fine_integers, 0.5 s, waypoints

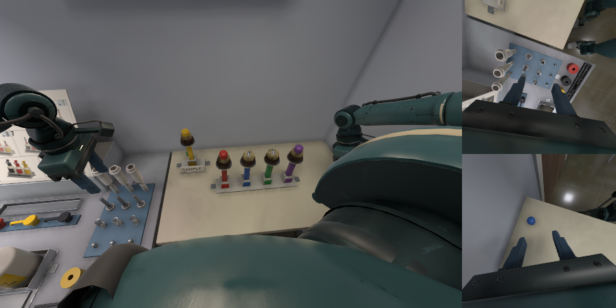R 187 -588 129, -46 -5 -89, -11 99 0, 52. L 486 119 259, 0 0 -100, -94 34 0, 54. Base. Head -31 47. Camera 97 -41 618, 58 -35 -73, -52 -85 0
18703,-58804,12927,1495,-26579,361,5238,48565,11928,25920,-17991,25722,-54,5385,0,0,0,-5473,8220

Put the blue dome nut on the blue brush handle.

14989,-61717,7550,2323,-26350,579,5239,48550,11915,25933,-17990,25720,-48,5385,10,-8,0,-5472,8218
